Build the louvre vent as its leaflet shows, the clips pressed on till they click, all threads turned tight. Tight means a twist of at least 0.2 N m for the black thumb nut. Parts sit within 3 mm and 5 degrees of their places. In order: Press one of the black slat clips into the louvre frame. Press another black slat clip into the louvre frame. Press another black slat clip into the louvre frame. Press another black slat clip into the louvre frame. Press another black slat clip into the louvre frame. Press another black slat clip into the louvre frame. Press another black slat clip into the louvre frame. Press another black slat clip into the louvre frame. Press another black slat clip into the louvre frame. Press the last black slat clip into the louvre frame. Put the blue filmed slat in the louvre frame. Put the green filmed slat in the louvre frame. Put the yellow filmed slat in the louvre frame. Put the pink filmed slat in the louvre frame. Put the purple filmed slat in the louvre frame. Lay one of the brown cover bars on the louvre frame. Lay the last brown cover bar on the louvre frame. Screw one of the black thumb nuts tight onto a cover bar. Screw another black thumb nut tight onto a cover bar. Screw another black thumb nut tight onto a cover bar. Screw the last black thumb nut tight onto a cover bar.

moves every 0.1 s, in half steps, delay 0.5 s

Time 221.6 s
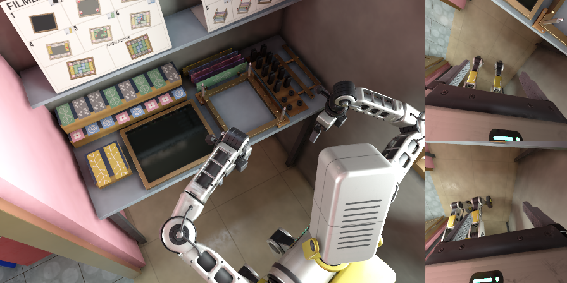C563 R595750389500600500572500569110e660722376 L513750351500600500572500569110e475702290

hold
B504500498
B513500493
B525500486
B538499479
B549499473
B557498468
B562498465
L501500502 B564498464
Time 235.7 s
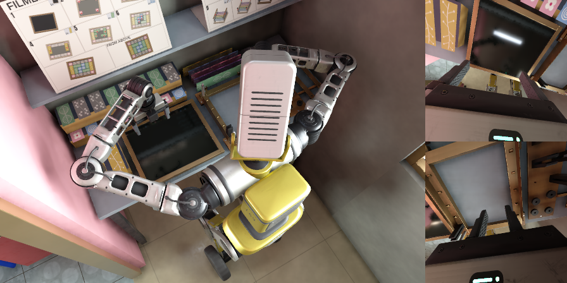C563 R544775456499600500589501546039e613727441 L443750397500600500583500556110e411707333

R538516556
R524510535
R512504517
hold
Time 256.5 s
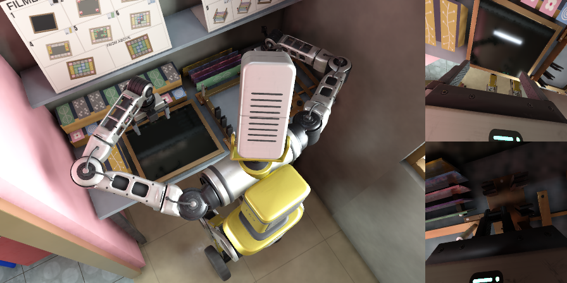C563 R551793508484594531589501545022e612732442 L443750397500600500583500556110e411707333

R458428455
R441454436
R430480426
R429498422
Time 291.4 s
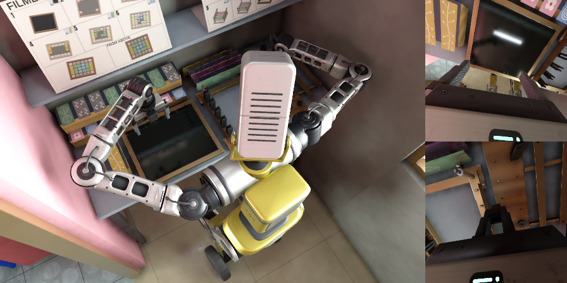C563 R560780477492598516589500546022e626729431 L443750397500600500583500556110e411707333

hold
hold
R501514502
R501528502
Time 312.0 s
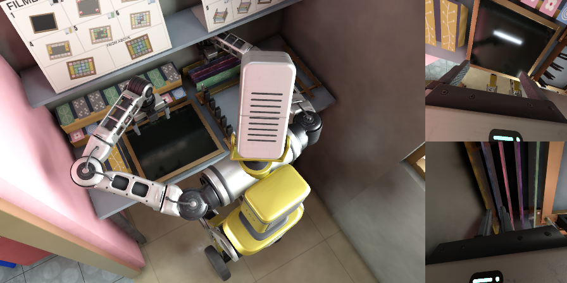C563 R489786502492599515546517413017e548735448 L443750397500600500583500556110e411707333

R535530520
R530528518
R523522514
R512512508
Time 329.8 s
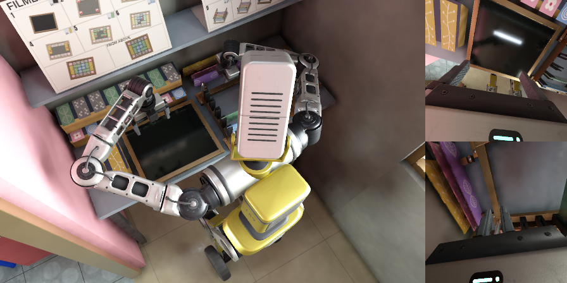C563 R508779473490598518546521414019e583738451 L443750397500600500583500556110e411707333

R451504563512500508500
R467502543509500505500
R484500522506500504500
R495500509
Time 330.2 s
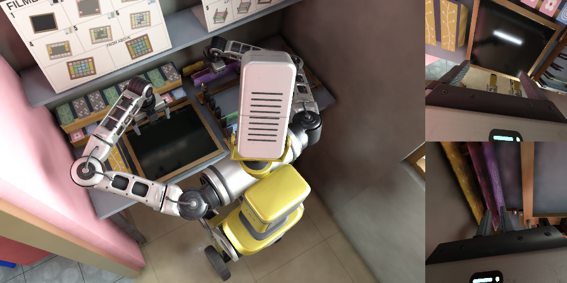C563 R493785491485595529545532417019e569740451 L443750397500600500583500556110e411707333

hold
hold
R510510507502500499500
R522520515
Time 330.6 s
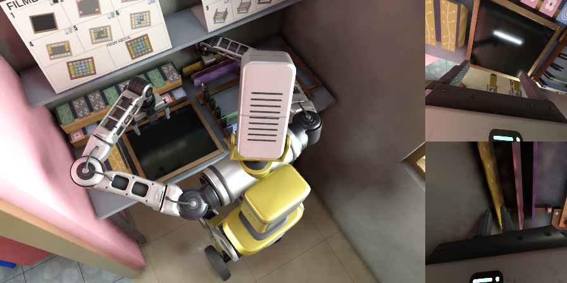C563 R482786505481591536543541419019e556739450 L443750397500600500583500556110e411707333

R531528521
R535530524
R529526522
R522518516
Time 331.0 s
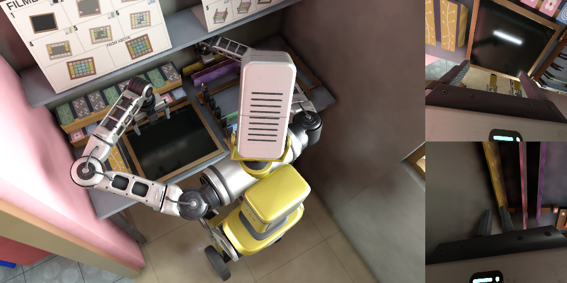C563 R482786506480591537542542420019e555739450 L443750397500600500583500556110e411707333

R516514512
hold
R502506505499500498497
hold
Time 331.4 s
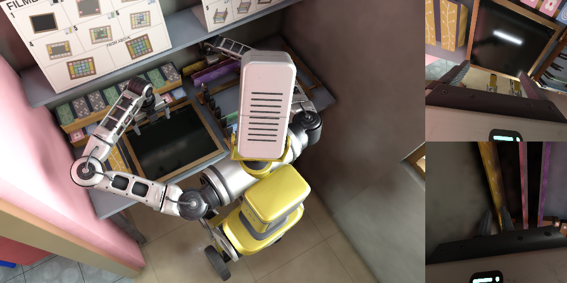C563 R488791510480590538543543420019e559741450 L443750397500600500583500556110e411707333

R498502501500500500497
hold
R500500500500500500497
hold
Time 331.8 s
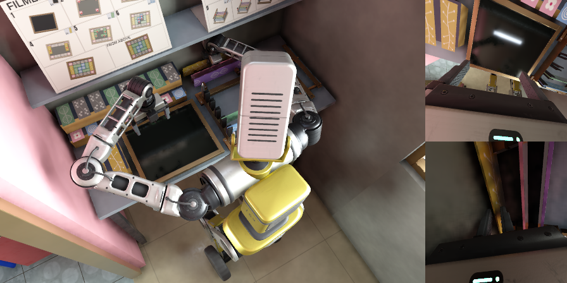C563 R490793511480590538543543420019e561742450 L443750396500600500583500556110e411707333

R500500500500500500497
hold
R497500503
hold
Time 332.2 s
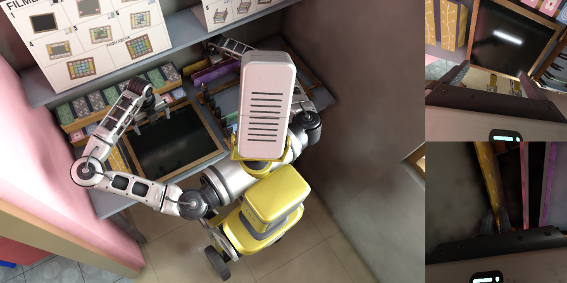C563 R491794512480591538543543420013e561742450 L443750397500600500583500556110e411707333

hold
R497496503
R497490503500500500500
R497486503
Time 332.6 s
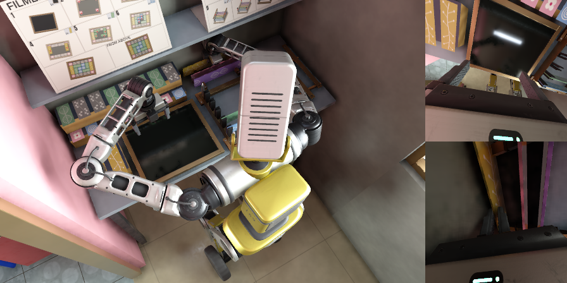C563 R491794511481591537543542420010e561742450 L443750396500600500583500556110e411707333

R496482502500500500500
R498484501500500500500
R499486498497500499500
R501488497497500499500
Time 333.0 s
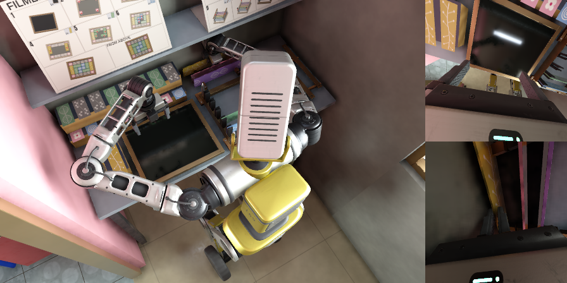C563 R491794512481591536543541420009e560742450 L443750397500600500583500556110e411707333

R499488498497500499500
R499490498497500499500
R501490497
R501492497498500501500
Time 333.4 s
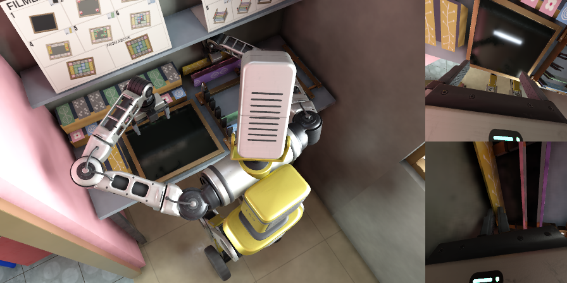C563 R491792511482592535543539419009e559741450 L443750397500600500583500556110e411707333

R502492499497500499500
R501494497497500499497
R501494497
R504490494497500499500
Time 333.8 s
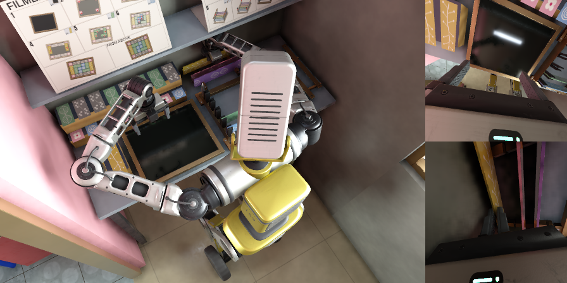C563 R491790510484594532544535418007e558739450 L443750397500600500583500556110e411707333

R504490494
hold
hold
R500500500
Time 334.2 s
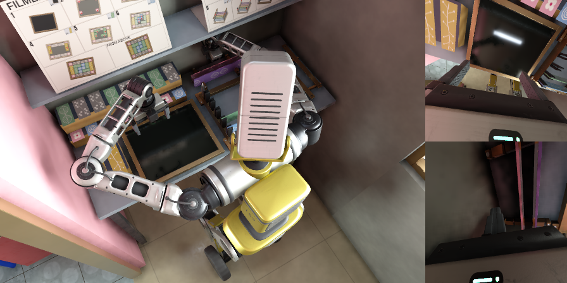C563 R492788510484594530544534417000e558739450 L443750397500600500583500556110e411707333

hold
hold
hold
hold
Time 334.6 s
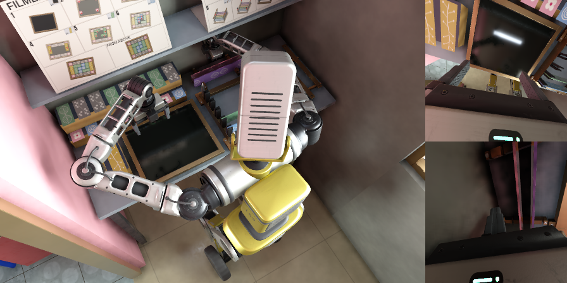C563 R492787509484594529544533417000e559738450 L443750397500600500583500556110e411707333

hold
R498506481499500498500
R502510460497500497536
R520502437493500494500
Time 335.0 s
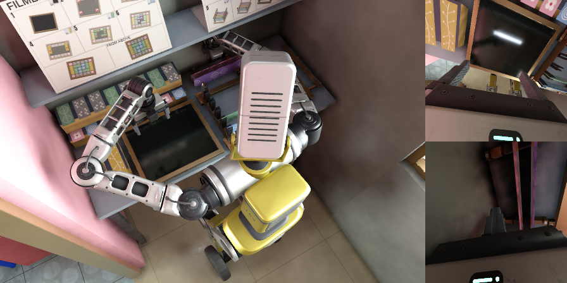C563 R492787509484594529544533417000e559738450 L443750397500600500583500556110e411707333

R541486419489500494500
R556478408487500495500
R562474407487500495500
R562472407486500493500
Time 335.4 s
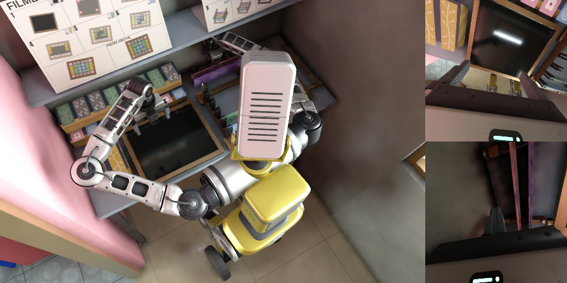C563 R492787506485595529545532417000e559738451 L443750397500600500583500556110e411707333

R562470407486500493500
R564470406486500493500
R565470408486500493500
R565472408485500491500
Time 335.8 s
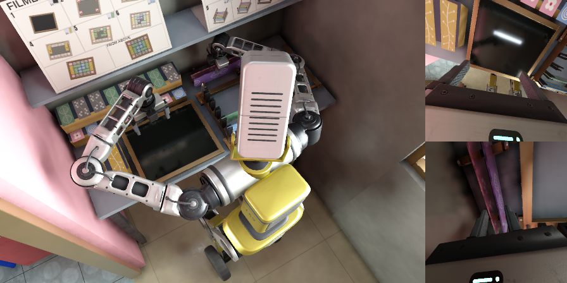C563 R501784489489597522546525415036e572739452 L443750397500600500583500556110e411707333

R562472407485500491500
R559472411486500493500
R556472419487500495500
R544478437489500496500
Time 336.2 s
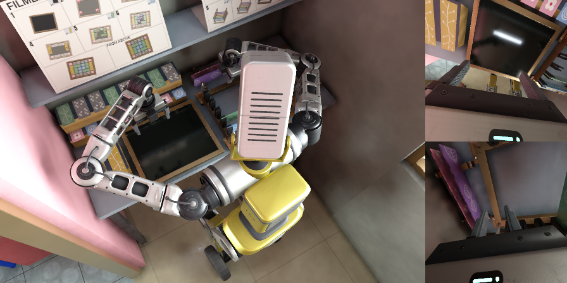C563 R514778469493599513547515413036e586738451 L443750397500600500583500556110e411707333

R529486457494502496500
R515494478497502497500
R503498492497500499500
hold
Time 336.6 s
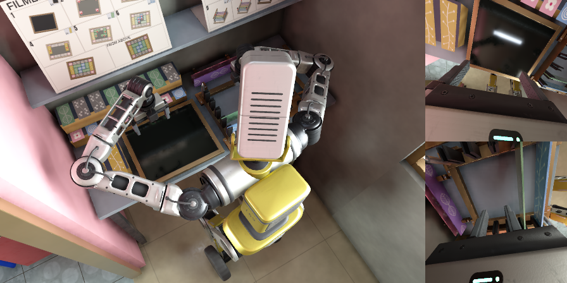C563 R527772450498600504547505412036e597735448 L443750397500600500583500556110e411707333

R500500500
hold
B494500499
B484500497
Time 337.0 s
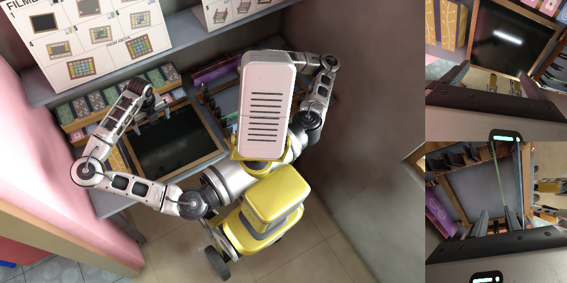C563 R532770442500600501547501412036e602734447 L443750397500600500583500556110e411707333

B473500494
B462500491
B453501489
B445501488
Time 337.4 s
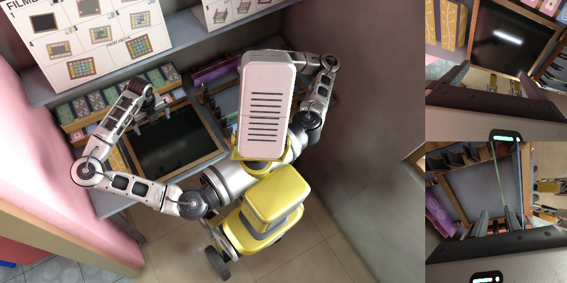C563 R532770442500600500547500412036e602734447 L443750397500600500583500556110e411707333

B439501487
B435501486
B433501485
B432501485
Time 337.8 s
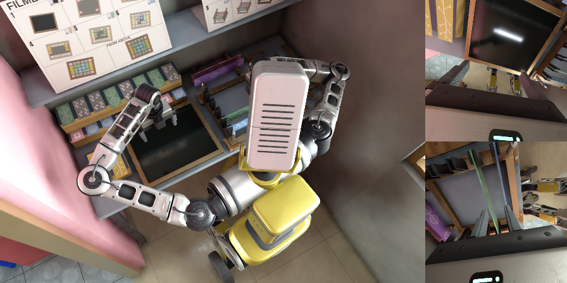C563 R541770432500600500545500411036e609734437 L451751388500600500584500555110e417707326

B434501485
B438501486
B444500487
B451500489
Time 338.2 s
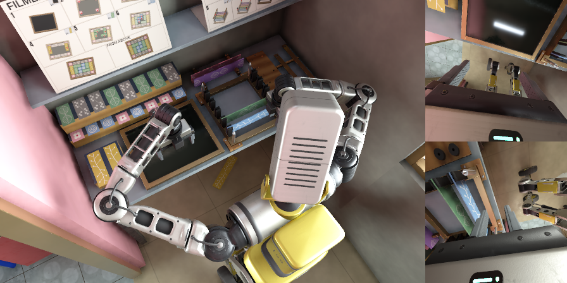C563 R560770409500600500542500409036e627734413 L468750369500600500586500551110e430707310

B459500491
B469500493
B481500495
B492500498
